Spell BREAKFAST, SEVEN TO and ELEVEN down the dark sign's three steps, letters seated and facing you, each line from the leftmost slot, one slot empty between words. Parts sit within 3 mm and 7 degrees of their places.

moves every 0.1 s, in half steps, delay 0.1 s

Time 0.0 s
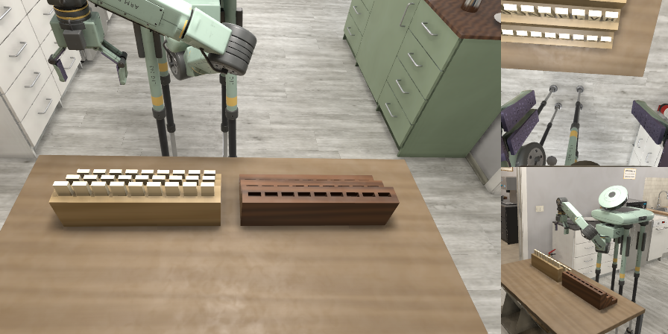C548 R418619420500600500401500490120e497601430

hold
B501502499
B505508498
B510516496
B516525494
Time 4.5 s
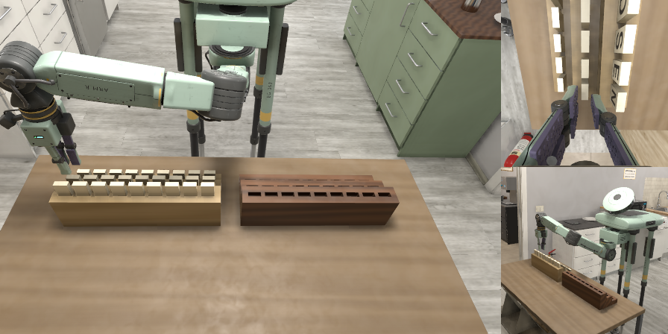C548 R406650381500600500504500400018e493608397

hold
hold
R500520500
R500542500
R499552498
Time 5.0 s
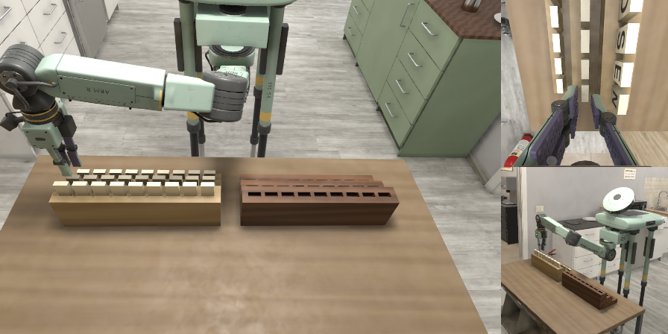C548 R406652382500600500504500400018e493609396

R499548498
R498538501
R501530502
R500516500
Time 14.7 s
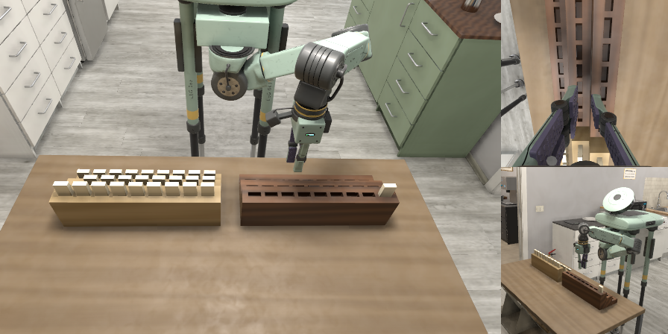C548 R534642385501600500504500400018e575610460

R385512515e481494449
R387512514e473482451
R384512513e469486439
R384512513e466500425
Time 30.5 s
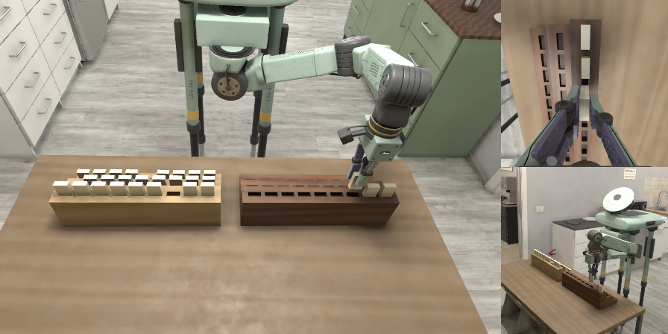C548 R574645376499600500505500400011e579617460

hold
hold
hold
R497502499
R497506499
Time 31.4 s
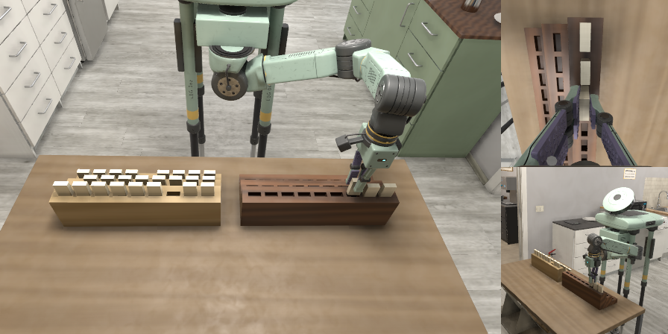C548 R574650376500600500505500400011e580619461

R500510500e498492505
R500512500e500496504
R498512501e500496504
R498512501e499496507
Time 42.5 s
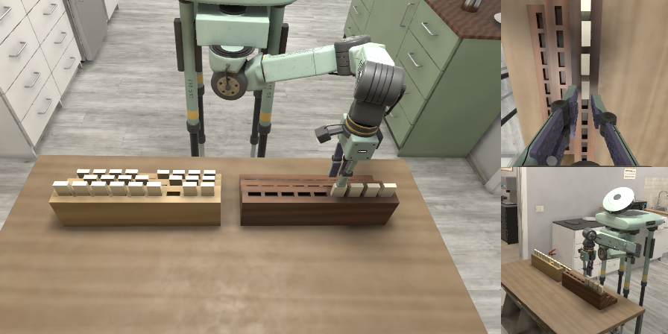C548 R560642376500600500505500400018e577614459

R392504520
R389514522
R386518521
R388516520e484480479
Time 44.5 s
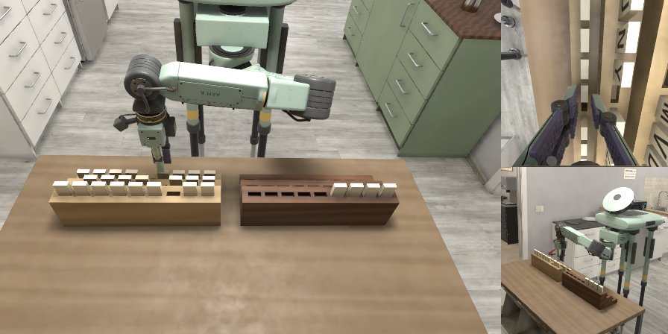C548 R455662396501600500505500400018e543615408

hold
R500504500
R502524499
R503546501
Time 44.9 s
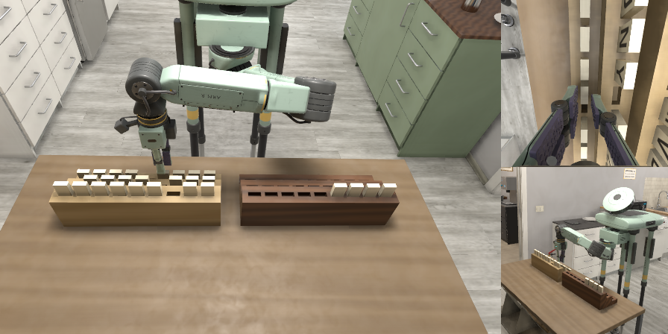C548 R455663396500600500505500400018e543616408

R503546501
R500532500
R500516500
hold
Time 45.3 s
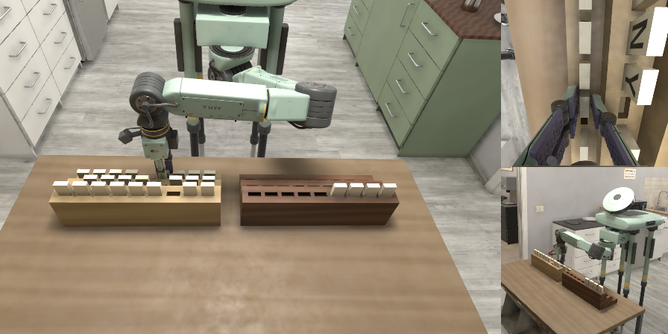C548 R455671396500600500505500400018e545619407

hold
R500500500500502500482
hold
R500500500500500500500
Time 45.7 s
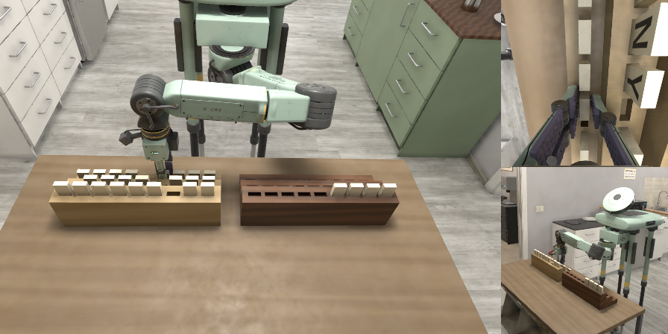C548 R455672396500600500504500400016e545620407

hold
hold
hold
R500496500
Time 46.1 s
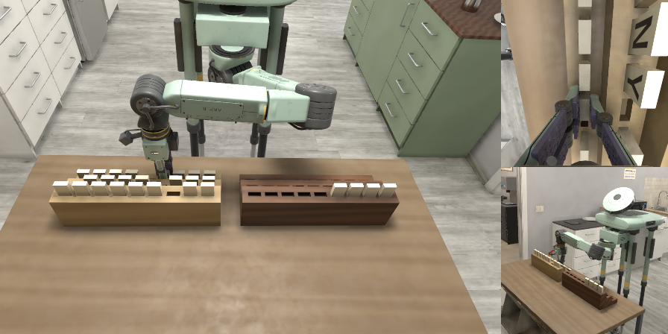C548 R455672396500600500504500400011e545620407

R500482500
R500466500
R500450500
R502440499
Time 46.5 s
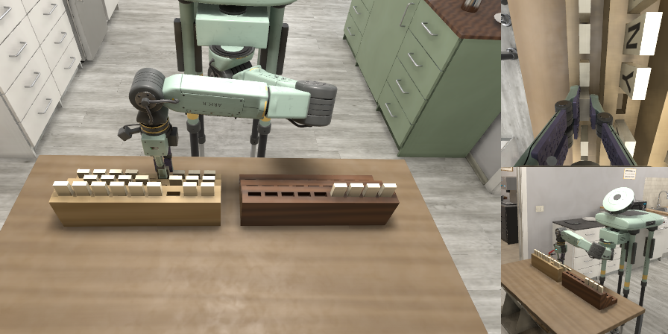C548 R455667396500600500504500400011e545618407

R511428496
R527420495
R555430488
R580452484
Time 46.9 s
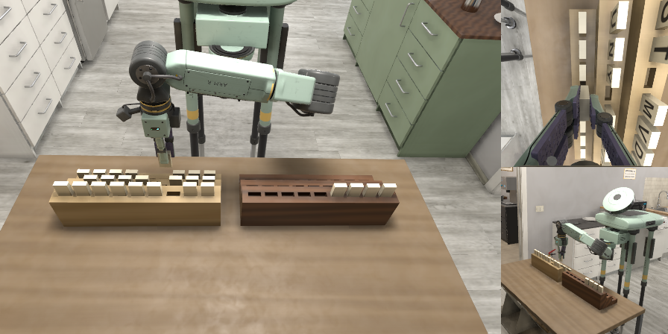C548 R459651395500600500504500400011e545613411

R598470479
R602482478
R604488477e561504567
R604490477e555494572
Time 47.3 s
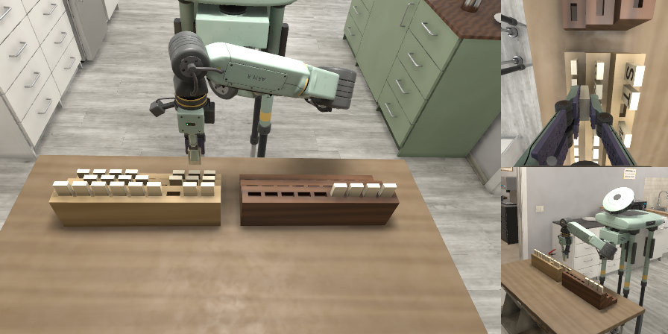C548 R480645391499600500504500400011e558616420

R606490477e549486578
R604490477e542494568
R604490477e535492568
R602490478e527492563
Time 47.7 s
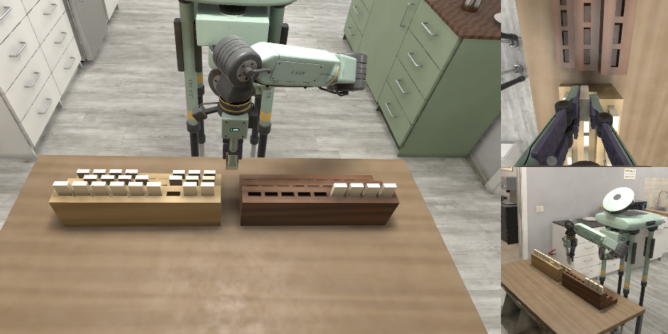C548 R502643386499600500504500400011e568614436

R606488477e524500553
R604488477e517494548
R606490477e512488548
R604490477e510496535
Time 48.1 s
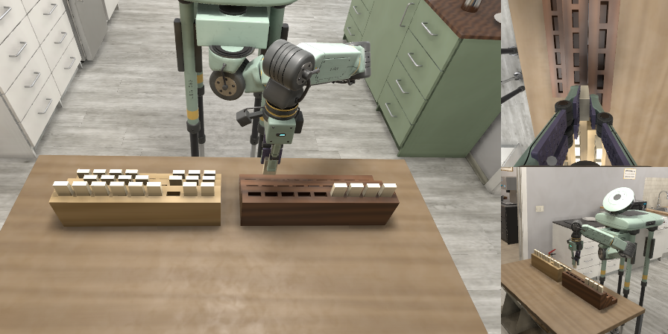C548 R525641381499600500504500400011e574614448

R604494477e510502526
R599500478e504490528
R590518481e504494525
R571536484
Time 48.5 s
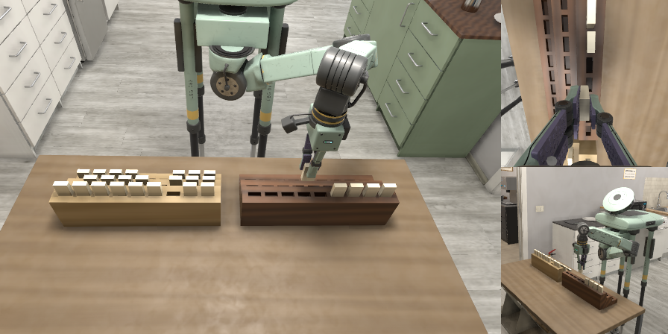C548 R546640377499600500504500400011e575613454

R540542490
R515536494
R500520500
hold
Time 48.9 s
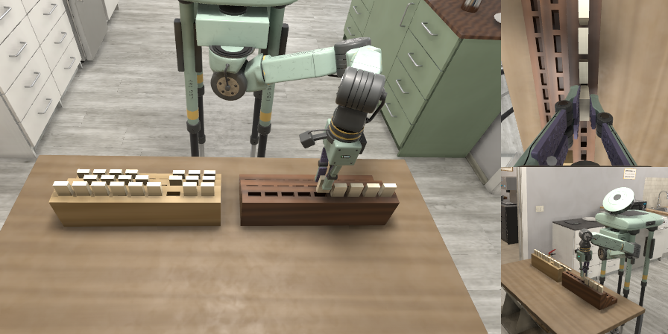C548 R554648375500600500504500400011e578616457

hold
hold
R499502498
R500506500
R500510500
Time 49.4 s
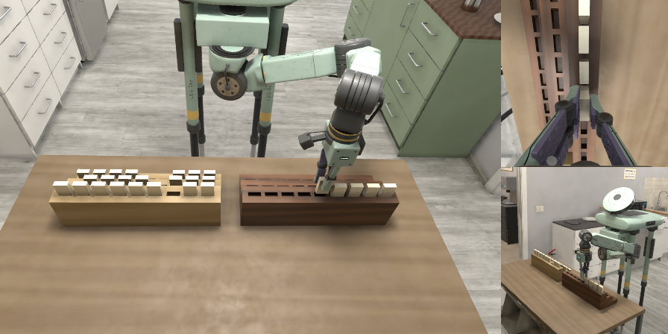C548 R554648375500600500504500400011e578616457

R500512500
R500512500
R498512501
R498512501
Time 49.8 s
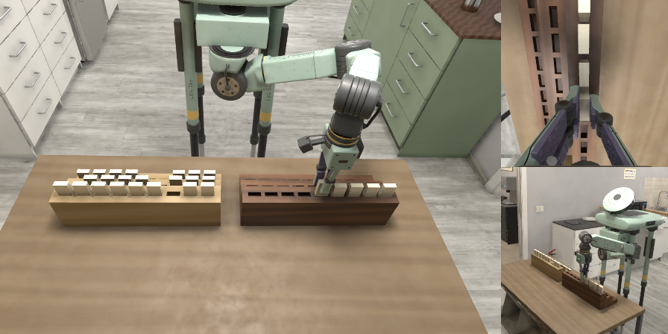C548 R554651375500600500504500400011e578618457

R500512500
R500512500
R500512500
R500510500
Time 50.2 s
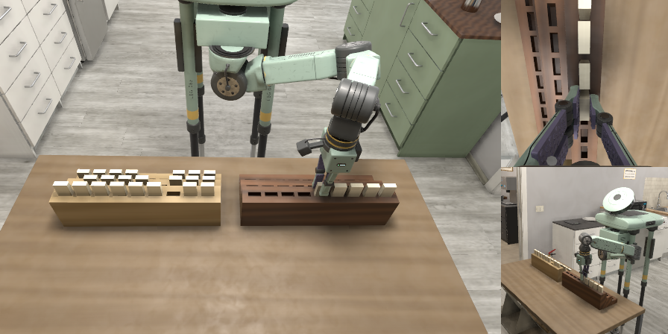C548 R554653375500600500504500400011e579619458

hold
hold
R500500500500500500510
R500500500500500500507
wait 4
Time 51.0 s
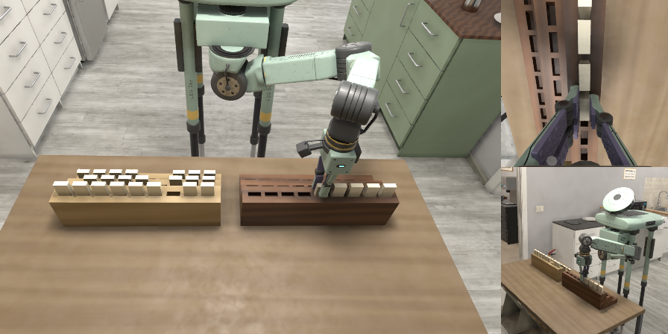C548 R554654375500600500504500400012e579620458

hold
hold
R500498500
R500484500
R497462499
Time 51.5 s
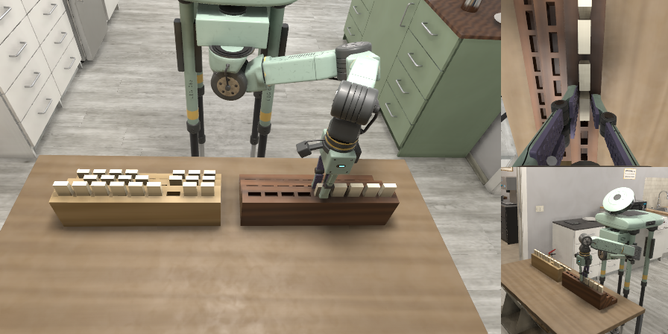C548 R554654375500600500504500400018e579619458

R487438500
R470424503
R438438504
R412466505
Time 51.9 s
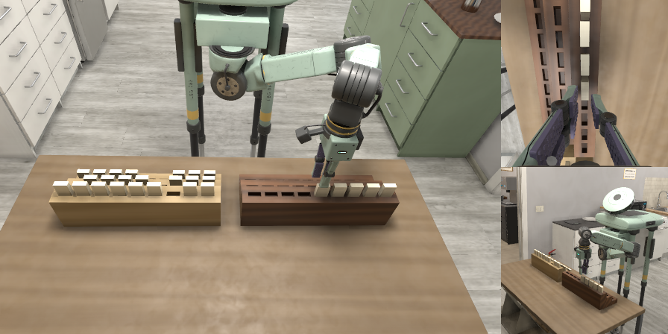C548 R551642375500600500504500400018e576613456

R396490506
R392502507
R387508507
R392508507e473476467
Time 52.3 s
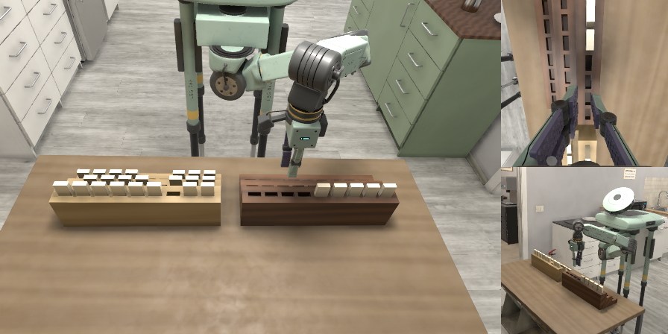C548 R530638377501600500504500400018e572608450

R390508508e470476462
R390508508e473500442
R390510508e469506435
R394510506e464506433
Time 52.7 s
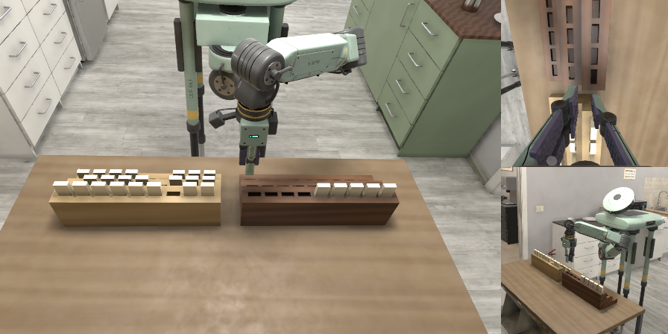C548 R506640378501600500504500400018e566604441

R389508506e455508426
R392508507e449504432
R390508508e444512426
R390508508e437508430
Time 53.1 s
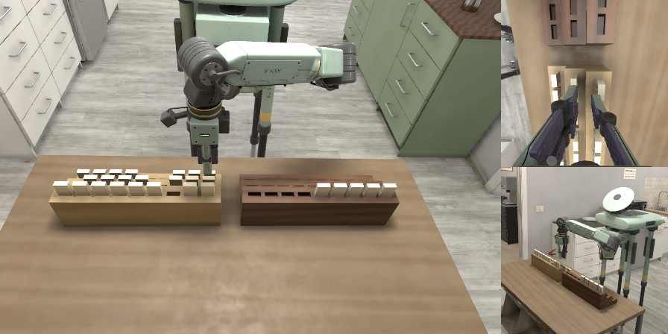C548 R483642379501600500504500400018e556605426

R392508507e431498440
R392508507e423508435
R392510507e421512438
R391516505
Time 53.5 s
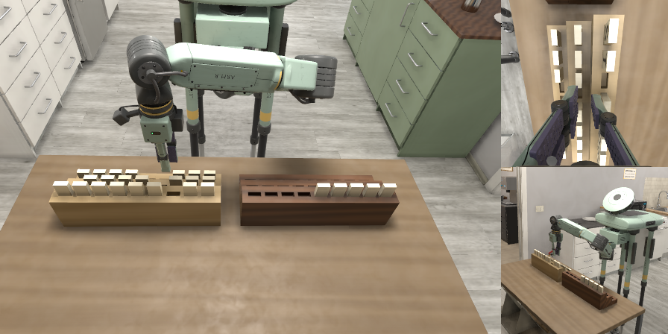C548 R460643381501600500504500400018e541606412

R399526507
R414536506e434516463
R446540502e459540463
R479538500e487538475
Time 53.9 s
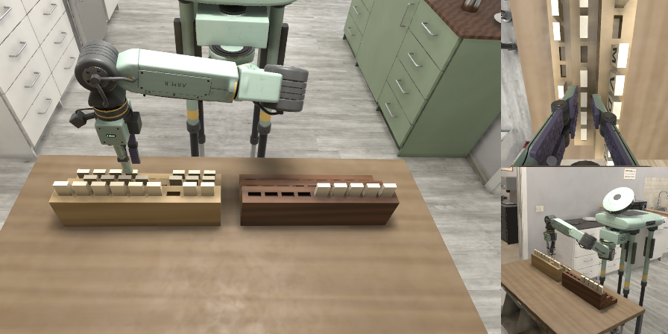C548 R438648382501600500504500400018e524608402

R498522501e504522491
Re504506500
hold
R502500499
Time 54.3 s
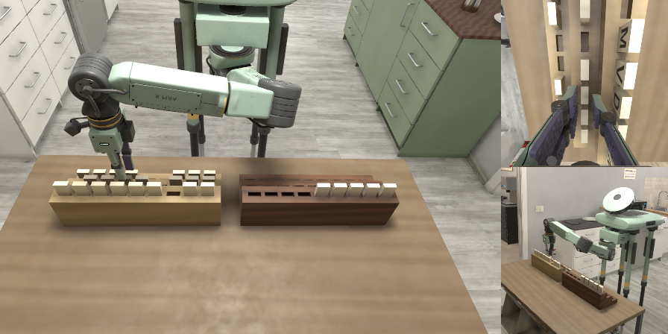C548 R436654383500600500504500400018e522613399

hold
hold
R500526500
R500550500
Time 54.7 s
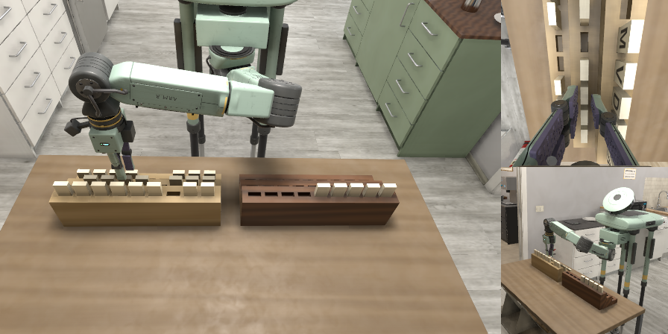C548 R436654382500600500504500400018e522613399

R500550500
R500532500
R500514500
hold
